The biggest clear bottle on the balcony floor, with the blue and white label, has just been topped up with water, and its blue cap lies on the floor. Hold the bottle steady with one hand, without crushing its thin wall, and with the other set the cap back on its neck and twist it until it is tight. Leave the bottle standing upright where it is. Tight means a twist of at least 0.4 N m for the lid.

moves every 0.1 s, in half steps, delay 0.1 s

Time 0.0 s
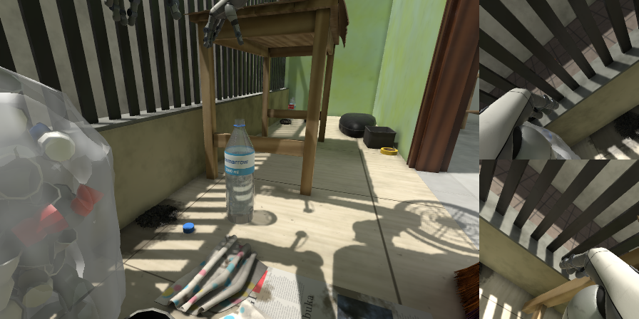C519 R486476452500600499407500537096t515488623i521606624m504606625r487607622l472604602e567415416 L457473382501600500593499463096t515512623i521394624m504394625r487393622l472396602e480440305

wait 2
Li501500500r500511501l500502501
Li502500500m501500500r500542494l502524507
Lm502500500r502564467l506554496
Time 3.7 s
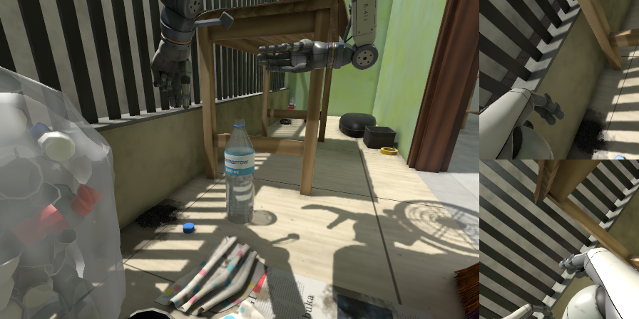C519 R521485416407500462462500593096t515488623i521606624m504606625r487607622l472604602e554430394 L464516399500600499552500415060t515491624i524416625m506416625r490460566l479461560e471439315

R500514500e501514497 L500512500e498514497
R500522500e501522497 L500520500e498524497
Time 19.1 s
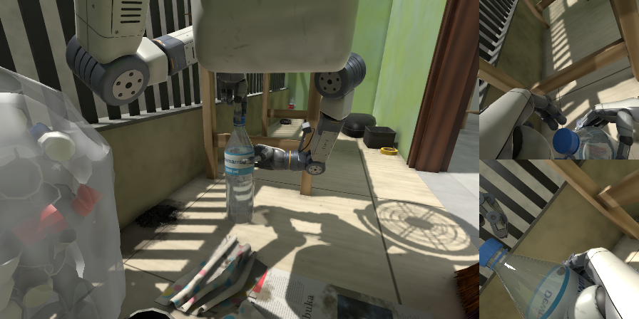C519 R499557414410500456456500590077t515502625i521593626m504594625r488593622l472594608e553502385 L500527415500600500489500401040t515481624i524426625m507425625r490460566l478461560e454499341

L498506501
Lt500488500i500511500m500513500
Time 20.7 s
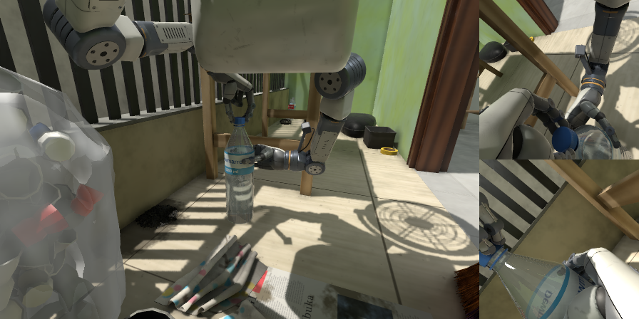C519 R498557414410500456456500590075t515502625i521592626m504593625r487592621l472592608e553502385 L500528415499600499409499458025t516473624i524433625m506434625r490459558l479460552e444486348

L500498500502550499500t499478493r500499499l500499499
L503498501500526500500
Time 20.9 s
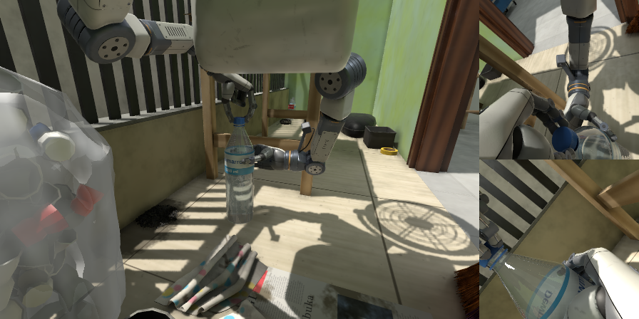C519 R498557414410500456456500590075t515502625i521592626m504593625r487592621l472592608e553502385 L500528415500600500403500477025t516473624i524433625m506433625r490459557l479460552e446484353

hold
L500498500500502500500r499499499
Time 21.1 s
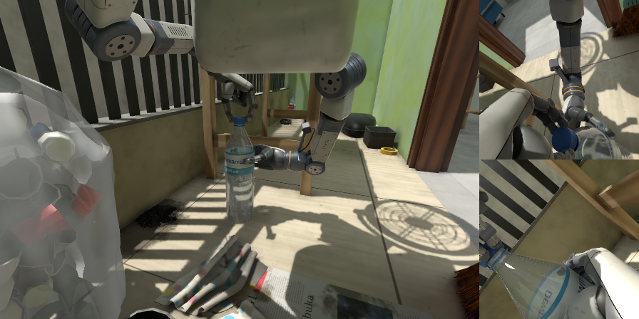C519 R499557414410500456456500590075t515502625i521592626m504593625r487592621l472592608e553502385 L500528415500600500401500488025t516473624i524433625m506433625r490458557l478459551e447483355

hold
hold
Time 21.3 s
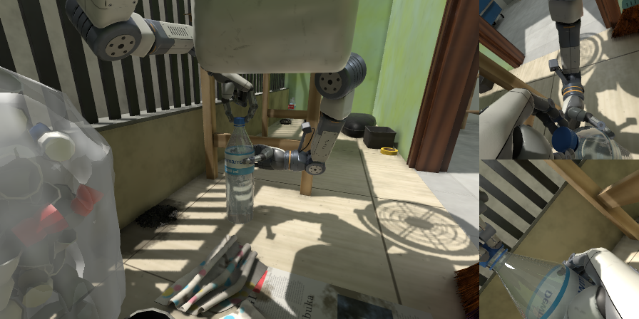C519 R499557414410500456456500590075t515502625i521592626m504593625r487592621l472592608e553502385 L500528415500600500401500489025t516473624i524433625m506433625r490458556l478459551e447483355

Lt500483495i498508498m500508497
Lt500494499i499503499m500503499
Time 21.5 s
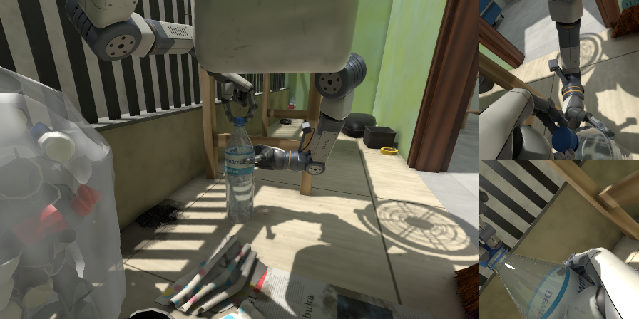C519 R499557414410500456456500590075t515502625i521592626m504593625r487592621l472592608e553502385 L500528415500600500401500489025t516473624i524433625m506433625r490458556l478459551e447483355

Lt500501500i500499500m500499500
Lt500503500i501497500m500497500
Lt500505500i500495500m500495500
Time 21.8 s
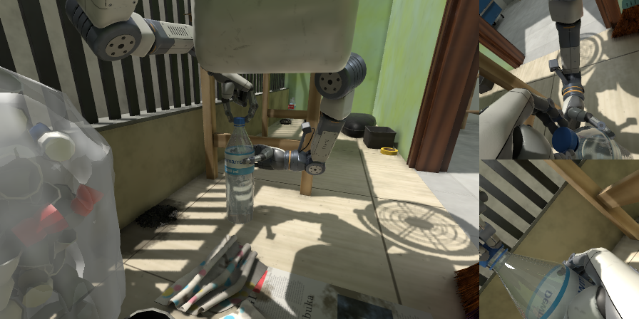C519 R499557414410500456456500590075t515502625i521592626m504593625r487592621l472592608e553502385 L500528415500600500401500489027t516474625i524432625m506433625r490458556l478459551e447483355

Lt499507500i500493500m500493500r500501504l500501502
Lt499505500i499496500m500495500l501502505
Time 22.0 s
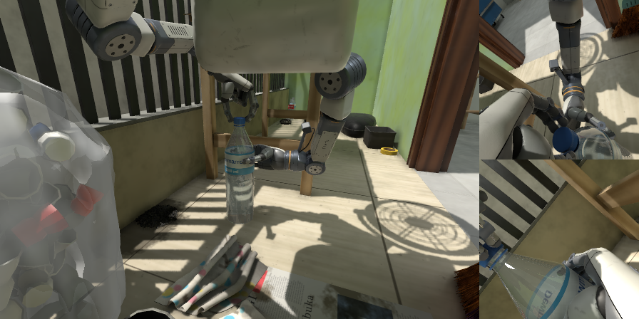C519 R499557414410500456456500590076t515502625i521592626m504593625r487592621l472592608e553502385 L500528415500600500401500489033t516477624i524429625m506429625r490458556l478459551e447483355

Lt499502500r500501507l500501504
Lr500501505
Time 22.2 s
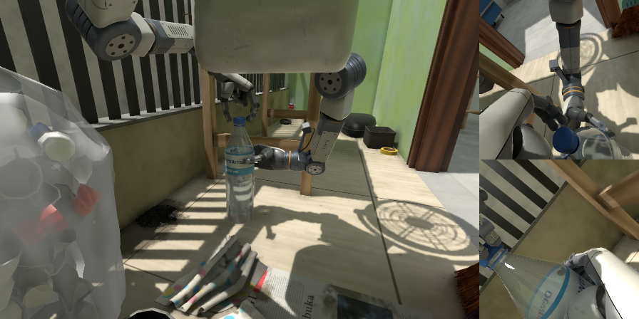C519 R499557414410500456456500590076t515502625i521592626m504593625r487592621l472592608e553502385 L500528415500600500401500489041t515481625i524426625m506425625r490459560l478460554e447483355

Lr500501505l500500502
Rt499517500i500492500m500497500r500496501l500499500
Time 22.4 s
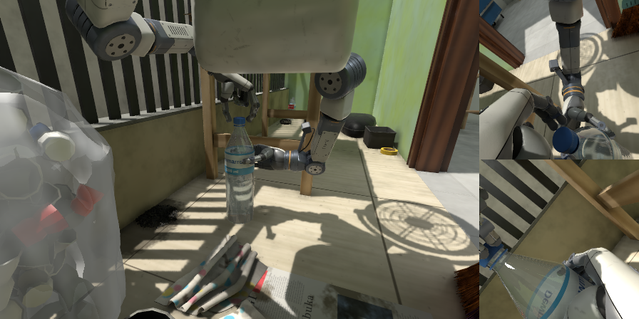C519 R499557414410500456456500590076t515502625i521592626m504593625r487592621l472592608e553502385 L500528415500600500401500489040t515481625i524426625m506425625r490459563l478460556e447483355

L500498500
L500498500500496500500l501500502
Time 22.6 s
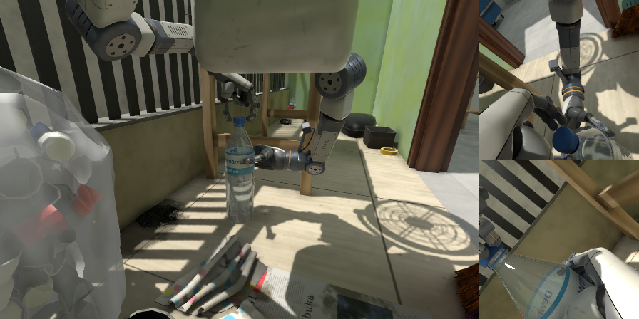C519 R499557414410500456456500590075t515502625i521592626m504593625r487592622l472592608e553502385 L500528415500600500401500489040t515481625i524426625m506425625r490460565l478460557e447483355

L500498500500482500500r500500501
L500500500500464500500
